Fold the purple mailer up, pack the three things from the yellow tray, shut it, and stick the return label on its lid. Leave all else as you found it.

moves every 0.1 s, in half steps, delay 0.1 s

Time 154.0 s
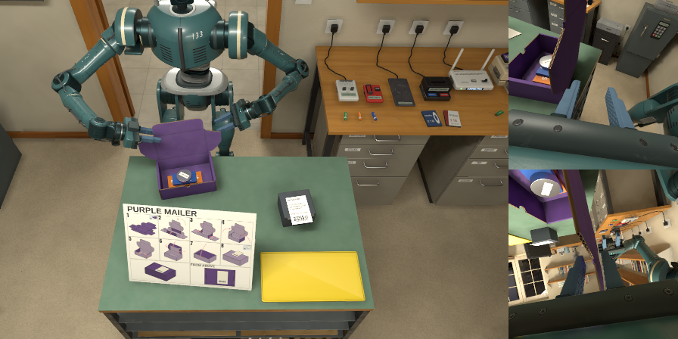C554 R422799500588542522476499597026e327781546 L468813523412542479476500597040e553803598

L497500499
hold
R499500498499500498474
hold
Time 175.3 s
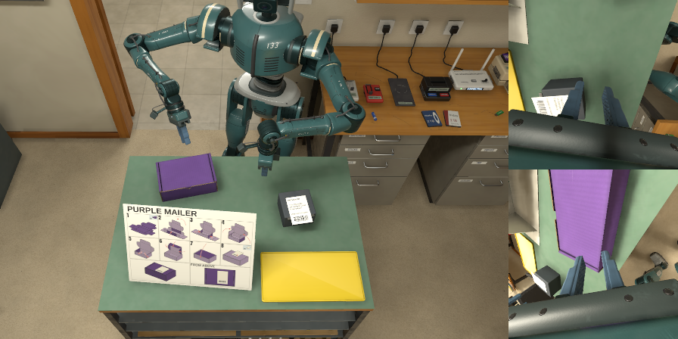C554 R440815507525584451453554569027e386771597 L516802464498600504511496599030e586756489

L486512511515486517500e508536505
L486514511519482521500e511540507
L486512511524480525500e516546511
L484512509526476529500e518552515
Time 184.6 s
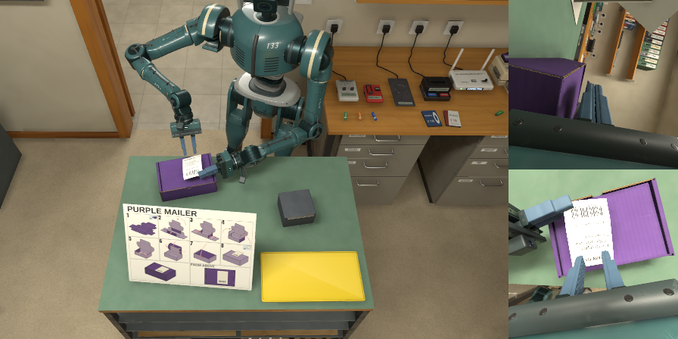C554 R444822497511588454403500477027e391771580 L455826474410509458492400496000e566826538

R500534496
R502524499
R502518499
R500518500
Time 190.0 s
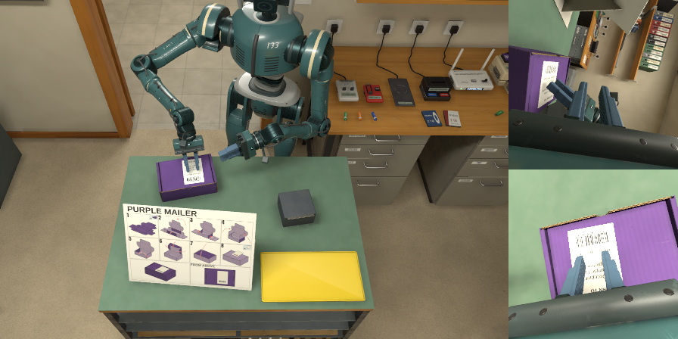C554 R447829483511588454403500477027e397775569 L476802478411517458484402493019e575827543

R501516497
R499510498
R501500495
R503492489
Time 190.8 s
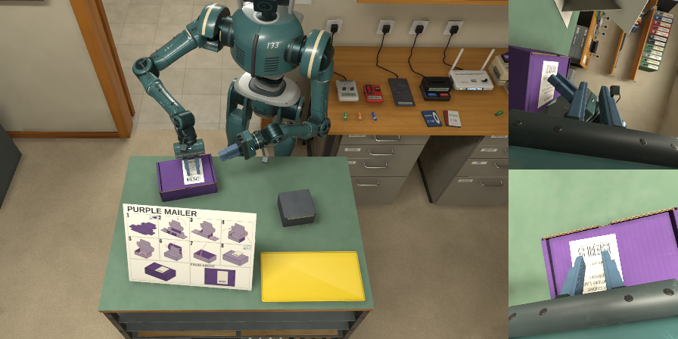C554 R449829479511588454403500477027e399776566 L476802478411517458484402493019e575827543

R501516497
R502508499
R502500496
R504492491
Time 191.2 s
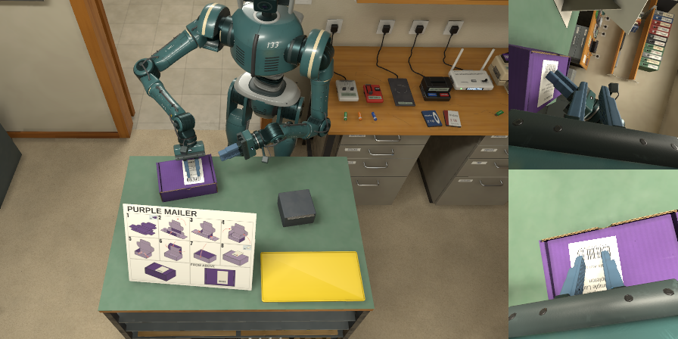C554 R449830478511588454403500477026e400777565 L476802478411517458484401493019e575827543

R504490484
R505494481
R503508485
R501520490
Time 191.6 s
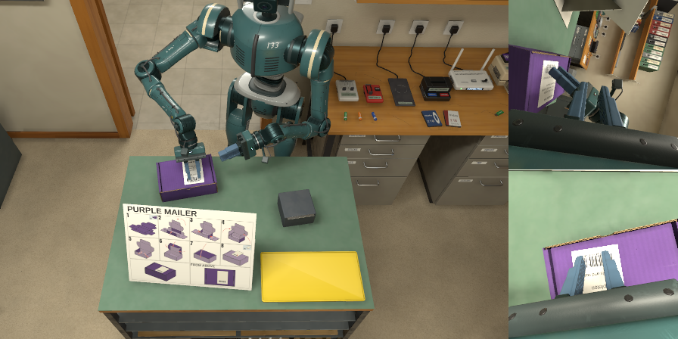C554 R450829474511588454403500477027e402776562 L476802478411517458484402493019e575827543

R501516497
hold
hold
R494466506503500501504 L499498498502500499513
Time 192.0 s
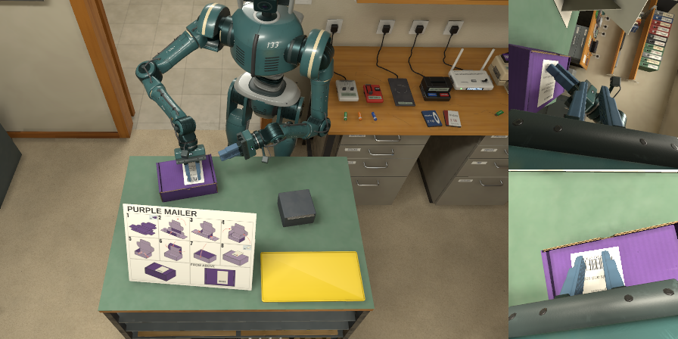C554 R450830474511588454403500477027e403777562 L476802478411517458484401493019e575827543

R484424516502500499519e475458512 L500492500502500499526
R466408536 L501486502
R452422556500500500524 L501488502500500500524
R442430562 L500488500
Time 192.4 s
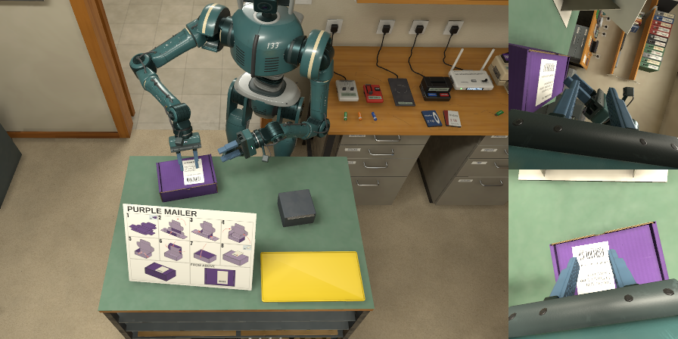C554 R444816479511588454403500477050e398770565 L476800478411518458484402492047e574827543

R442430562500500500522 L499488498500500500518
R443430564 L500490500
R445436560 L500490500
R464462537 L500492500
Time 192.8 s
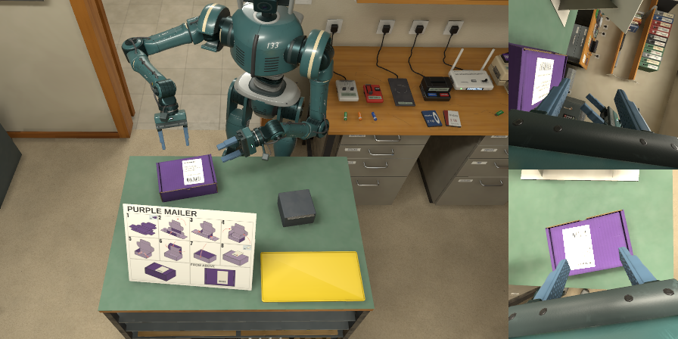C554 R432801493511588454403500478076e389763581 L476798478411518458484402492069e573827542

R488486512
hold
hold
hold
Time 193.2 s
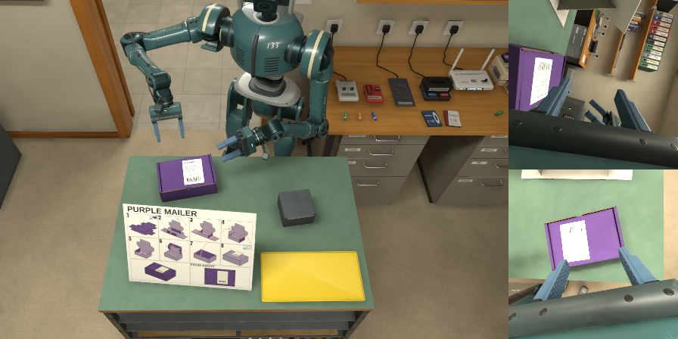C554 R429797496511588454403500477076e387761586 L476797478411518458484402492069e573826541

hold
L501502502
R497500499
hold
hold
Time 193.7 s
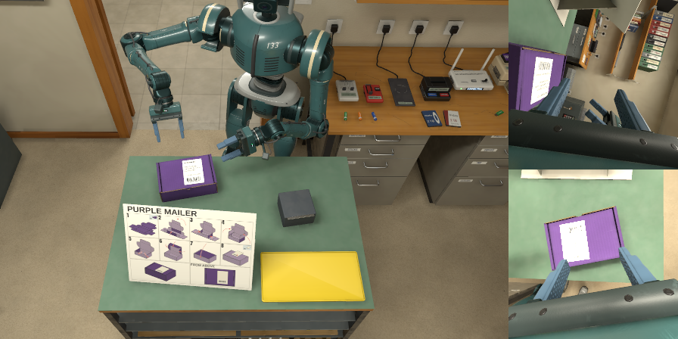C554 R429797496511588454403500477076e387761586 L476798478411518458484402492069e573827542

hold
hold
hold
hold
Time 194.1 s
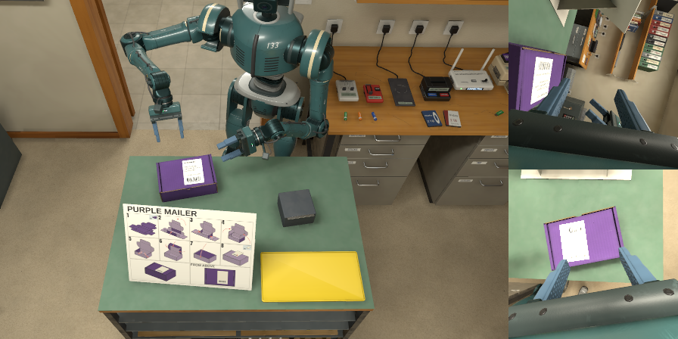C554 R429797496511588454403500477076e387761586 L476798478411518458484402492069e573827542

hold
hold
hold
hold
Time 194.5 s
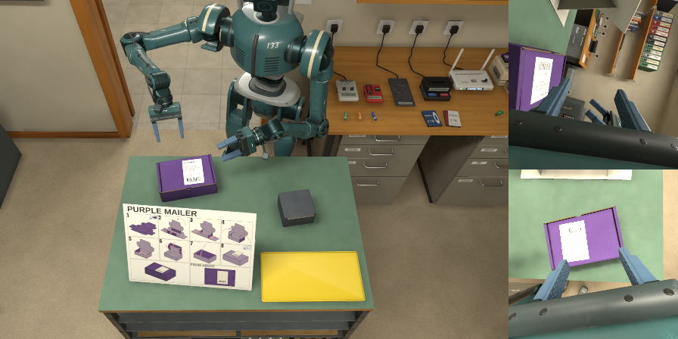C554 R429797496511588454403500477076e387761586 L476798478411518458484402492069e573827542

done
